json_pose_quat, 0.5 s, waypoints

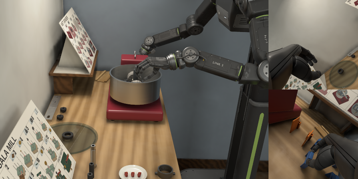R 489 -401 48, -4 20 -98, 98 21 0, 7, tips 13 25 104, 14 53 105, 5 37 60, -8 34 54, -18 33 49. L 501 310 303, 57 0 -82, -82 0 -57, 22, tips 12 -22 104, 18 -57 106, 3 -57 106, -11 -58 102, -23 -59 92. Base. Camera 590 1560 795, -4 -91 -40, -100 3 5
{"right": {"position": [0.489, -0.401, 0.048], "rotation": [0.081, -0.625, -0.774, -0.065], "gripper": 0.007, "thumb": [0.013, 0.025, 0.104], "index": [0.014, 0.053, 0.105], "middle": [0.005, 0.037, 0.060], "ring": [-0.008, 0.034, 0.054], "little": [-0.018, 0.033, 0.049]}, "left": {"position": [0.501, 0.310, 0.303], "rotation": [0.214, -0.674, 0.674, -0.212], "gripper": 0.022, "thumb": [0.012, -0.022, 0.104], "index": [0.018, -0.057, 0.106], "middle": [0.003, -0.057, 0.106], "ring": [-0.011, -0.058, 0.102], "little": [-0.023, -0.059, 0.092]}, "base": [0.000, 0.000, 0.000]}

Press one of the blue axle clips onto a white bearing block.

{"right": {"position": [0.490, -0.361, 0.118], "rotation": [0.074, -0.626, -0.774, -0.066], "gripper": 0.000, "thumb": [0.015, 0.040, 0.100], "index": [0.016, 0.039, 0.100], "middle": [0.005, 0.037, 0.056], "ring": [-0.008, 0.034, 0.051], "little": [-0.017, 0.033, 0.047]}, "left": {"rotation": [0.213, -0.675, 0.674, -0.211], "index": [0.018, -0.056, 0.106]}}
